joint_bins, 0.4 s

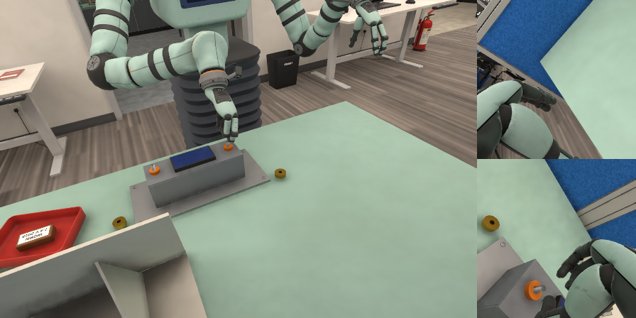R joints 40 31 -45 102 47 -108 85, 502 -143 958, 2 -18 -98, 100 0 2, 16, tips 14 19 90, 14 59 90, 5 36 60. L joints 17 17 18 128 75 -140 54, 413 329 1054, 0 0 -100, -100 0 0, 81, tips 13 10 103, 18 -89 104, 3 -90 105. Torso joints 358. Base. Camera 1010 -301 1293, -75 27 -60, 40 91 -9

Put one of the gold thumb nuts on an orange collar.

129 128 128 128 129 127 128 64 128 123 130 128 133 131 128 128 132 128 128 128 128 128 128 128 255 128 128 128 128 128 128 128 128 128 128 128 128 128
